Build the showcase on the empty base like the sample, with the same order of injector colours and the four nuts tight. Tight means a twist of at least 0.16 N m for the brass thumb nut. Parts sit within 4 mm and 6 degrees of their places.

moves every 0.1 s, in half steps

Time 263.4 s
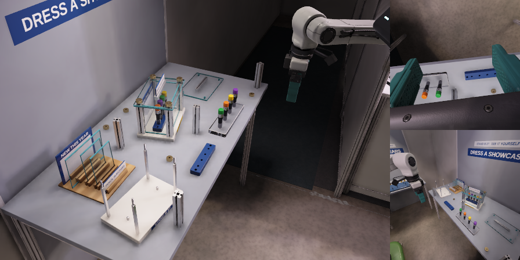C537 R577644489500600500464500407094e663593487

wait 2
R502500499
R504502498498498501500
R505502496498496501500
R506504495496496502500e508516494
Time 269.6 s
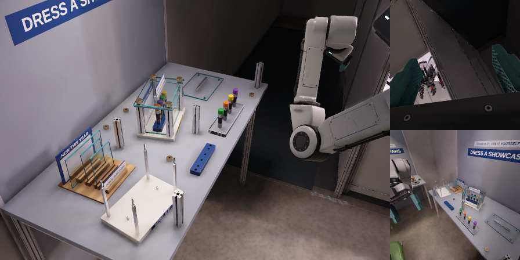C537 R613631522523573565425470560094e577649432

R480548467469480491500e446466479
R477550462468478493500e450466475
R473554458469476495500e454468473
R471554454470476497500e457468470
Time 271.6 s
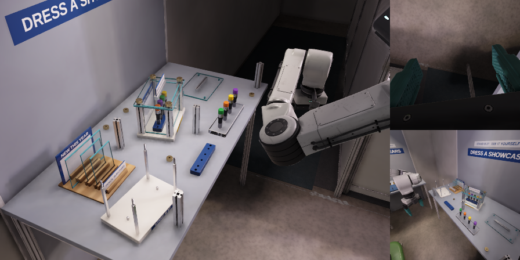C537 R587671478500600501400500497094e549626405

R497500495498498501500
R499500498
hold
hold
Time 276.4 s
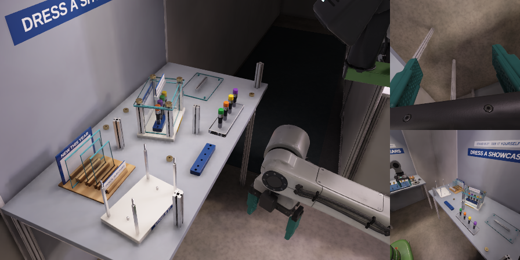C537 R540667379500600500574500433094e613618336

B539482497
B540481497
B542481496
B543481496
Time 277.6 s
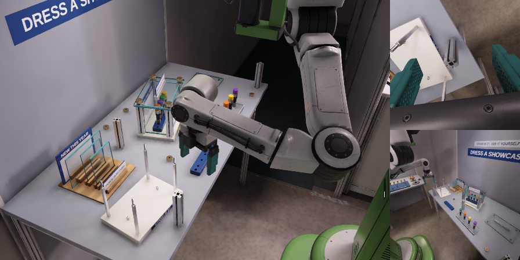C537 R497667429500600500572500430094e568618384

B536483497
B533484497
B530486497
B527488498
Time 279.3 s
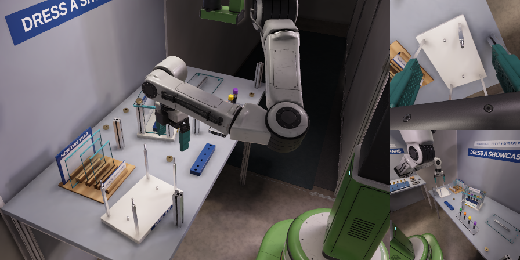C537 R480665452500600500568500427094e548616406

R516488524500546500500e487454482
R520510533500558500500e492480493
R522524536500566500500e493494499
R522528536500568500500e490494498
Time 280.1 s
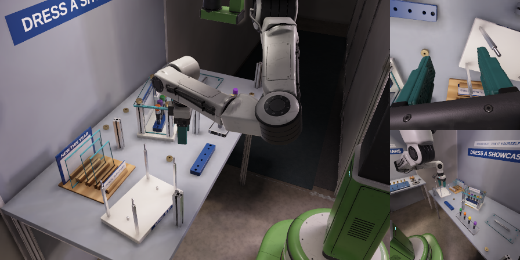C537 R488673466499600500484500401056e542609404

R521530534500566500500e482506504
R521530534500566500500
R521530534500566500500
R522530536500568500500
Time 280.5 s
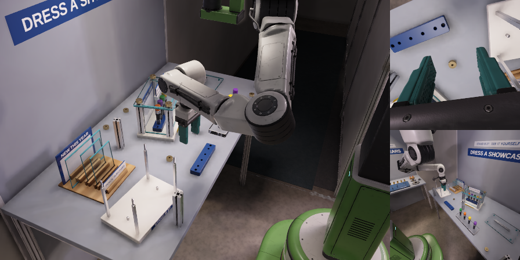C537 R493680473499600500439500420056e537609404

R521530534500568500500
R521530534499566498500
R524530535499566498500
R522530536500566500500
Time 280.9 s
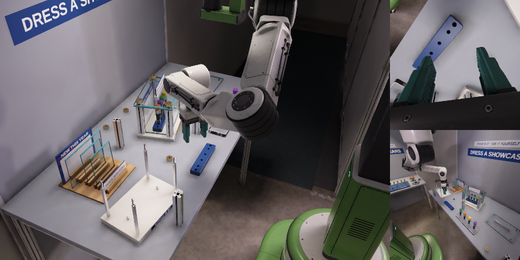C537 R497686481500600500409500459056e527608406

R521528534502566499500
R521528534500566500500
R521530534500566500500
R521530534500564500500
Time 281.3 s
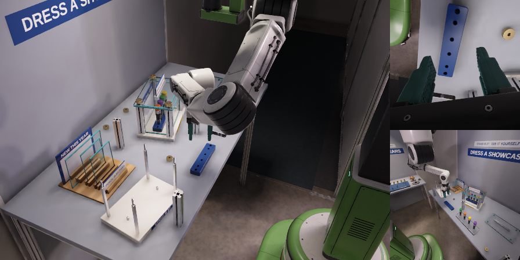C537 R502693488500600500400500508056e514607411

R518526529500556500500
R516518524500544500500
R509510514500524500500e482506513
hold
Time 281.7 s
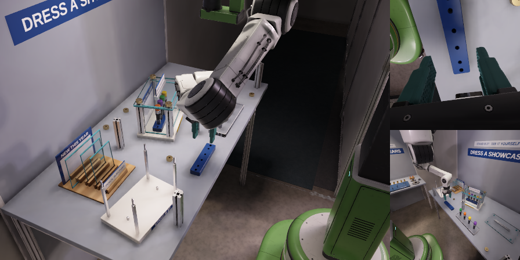C537 R505697493500600500408500539056e505608416

hold
R500498500500500500500
R500502500
R501524502
R502548504
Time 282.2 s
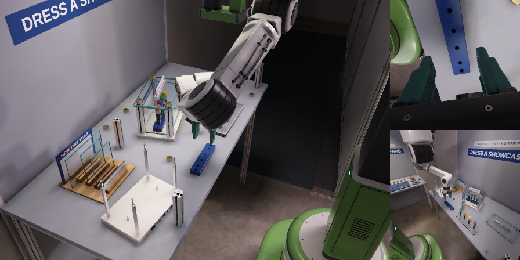C537 R505699493500600500408500540056e505609416

R502566504
R504574503502500499500
R501576502
R500572500e510542517
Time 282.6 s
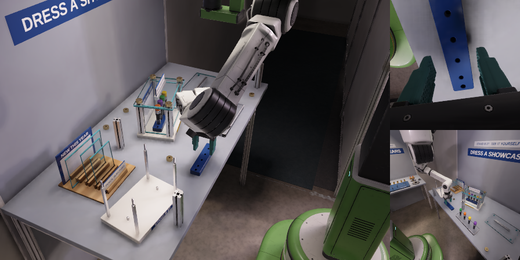C537 R505714494500600500408500540056e506617420

R501560502e511538515
R500544500
R500524500
hold
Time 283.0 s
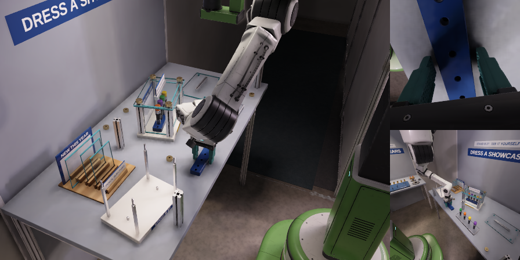C537 R505725494500600501408500540056e508623422

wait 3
R500498500500500500460
R500498500500500500460
R500500500500500500460
hold
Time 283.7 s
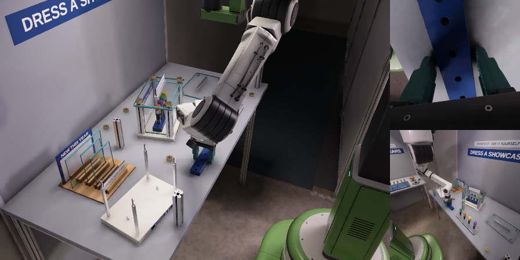C537 R505724494500600501408500540050e508623422

R500500500500500500460
R500498500500500500460
R500494500
R499468498
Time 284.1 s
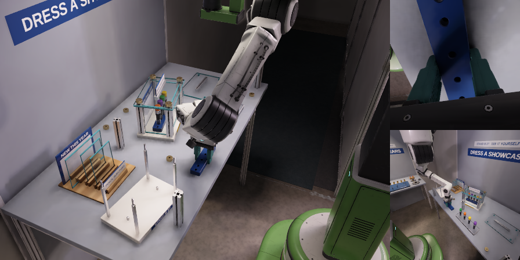C537 R505724494500600501408500540040e508623422

R495440494
R484416481
R472404469500502500500
R466400461500504500500e498406463
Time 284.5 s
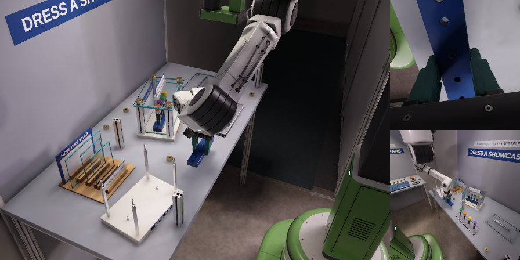C537 R502708490500600501408500540040e506610417

R463402456e506402466
R460404455500504500500e511398468
R459404455e528412471
R460404455500504500500e545424469
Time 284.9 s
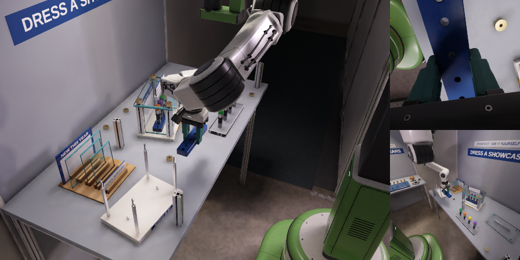C537 R493687481500600500410500543040e509590409

R461410450
R449438440500504500500
R437468428500506500500
R430490418500506500500
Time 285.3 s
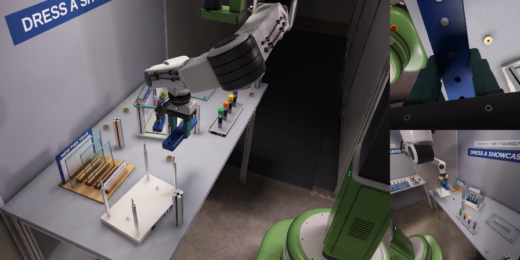C537 R483674468500600500411500546040e517575405

R428502415500506500500
R427514417500506500500
R431526420498506501500
R440552431498506501500
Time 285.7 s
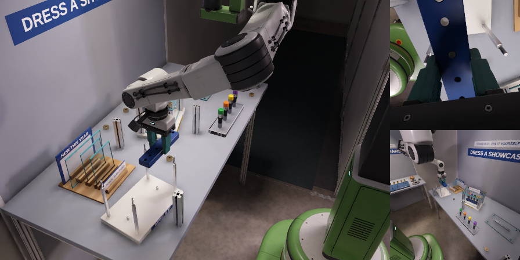C537 R467676451501600500413501549040e520575404

R451576444
R460592453501504502500e481570511
R464598457499504503500e480570514
R470600466498504501500e480576518
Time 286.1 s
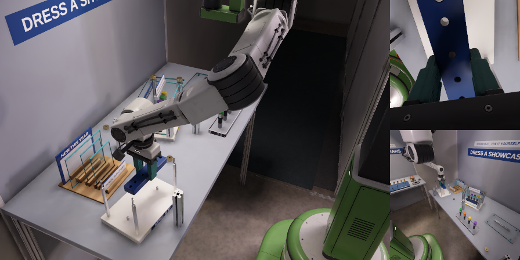C537 R458694439501600501415500552040e517589406

R476598474e484576521
R488584484e485560520
R496566495e488544517
R498536501
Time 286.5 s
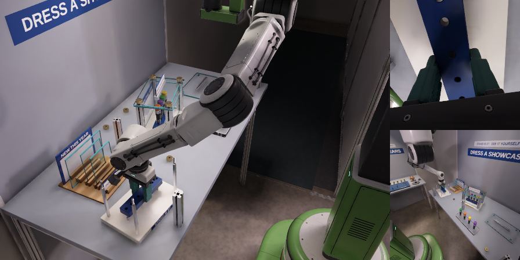C537 R454712435501600500415501553040e513603410

R501512502
hold
hold
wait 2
R502500499
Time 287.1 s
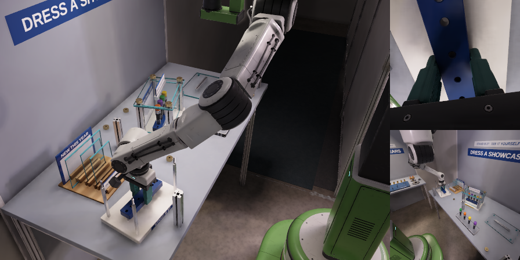C537 R454714436501600500415501553040e513604410

R502506499501502502500
R503510501
R503510501
R500508500
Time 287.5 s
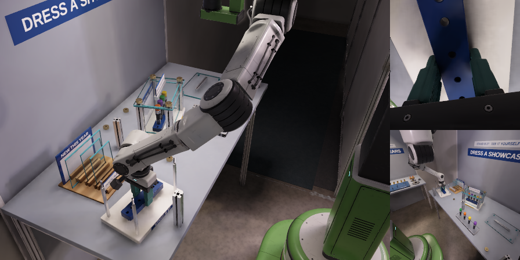C537 R454716435500600500416500554040e514605410

R500508500
R500508500
R500508500
R500510500
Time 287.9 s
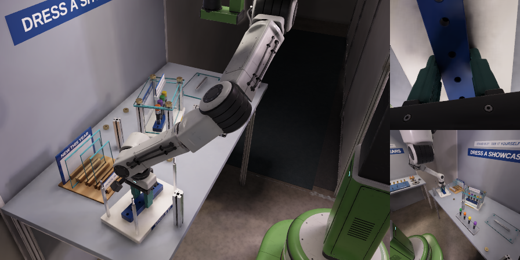C537 R454718435500600500416500554040e513607411

R500510500
R500508500
hold
hold
R500498500
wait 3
R500500500500500500510
hold
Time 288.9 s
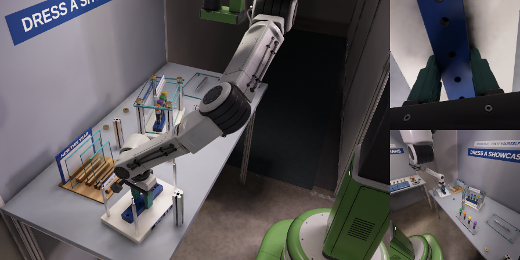C537 R454720435500600500416500554040e513608412

hold
hold
hold
hold
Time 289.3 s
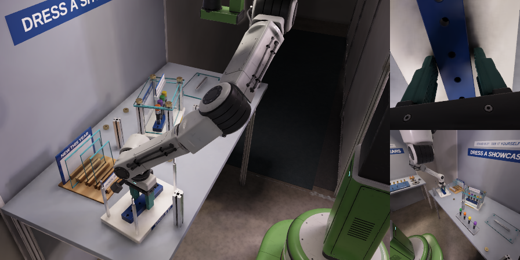C537 R454720435500600500416500554050e513608412

R500492500
R500468500
R501440502
R506414508
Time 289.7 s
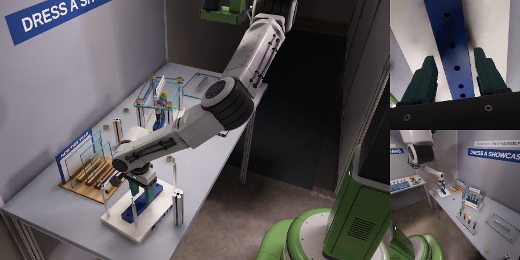C537 R454711436500600500416500554050e514604410

R510400517e511424477
R517396530500502500500e510420480
R522400541e508424485
R528406549502502499500e510430489
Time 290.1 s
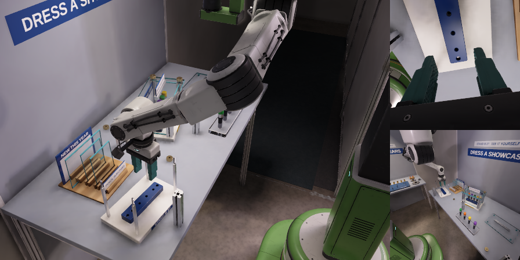C537 R458689443499600500416499554050e517588405

R534412557502502499500
R540426570499504498500
R544440579499504498500
R549460588502504499500e489498505
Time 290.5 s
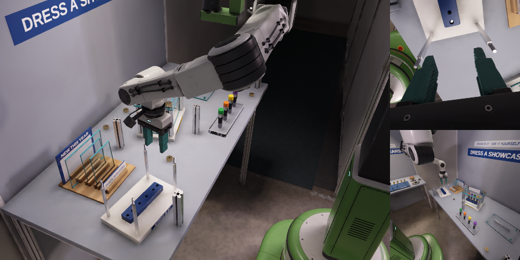C537 R467674458500600500418500557050e517576405

R553478592502504499500e487522504
R555492596502506499500e482550509
R555500596500506500500e473560513
R555502596500504500500e456552523
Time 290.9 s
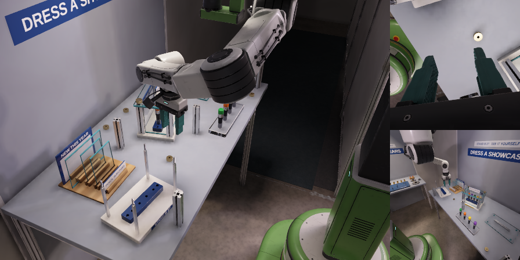C537 R479673478499600500420499560050e513584407

R555502596499504498500
R555502596499504498500
R557502595500504500500
R557502597500506500500
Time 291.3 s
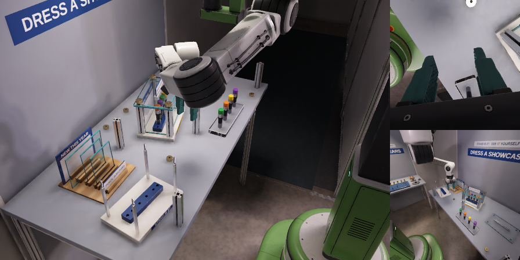C537 R491673498500600500422500562050e498594416

R557502597
R557502595500504500500e413548597
R558502594500504500500e417548609
R558502594500506500500
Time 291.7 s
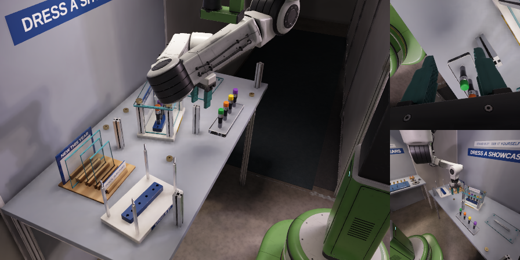C537 R503674518500600500424500565050e481605437

R557502595
R557502595502504499500
R558502594502506499500
R558502594
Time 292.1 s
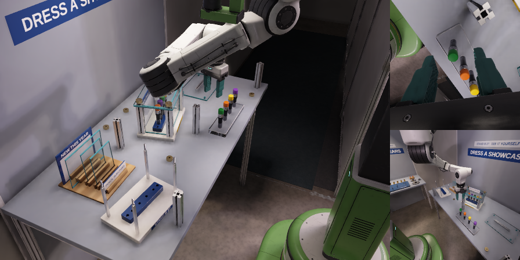C537 R516674539500600500426500568050e471618465

R558502594500504500500
R558502594500504500500e492518646
R560502593500506500500e495498647
R560502593500506500500e510504637
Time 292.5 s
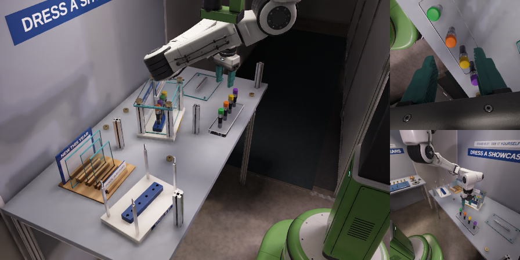C537 R528675559500600500429500570050e470623497

R560502593e528516624
R558502594502504499500e537514615
R558502594502506499500e541508609
R560502593502506499500e546502605
